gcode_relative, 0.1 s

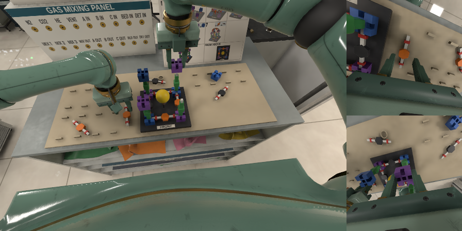R 487 -59 1073, 1 0 -100, 0 -100 0, 36. L 412 156 938, 0 0 -100, -13 99 0, 44. Base. Camera 119 -7 1390, 47 -5 -88, -11 -99 0

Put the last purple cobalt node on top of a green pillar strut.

T1 G91 G1 X0.1 Y-0.3 Z-1.4 A0.0 B0.0 C0.1 S0.0
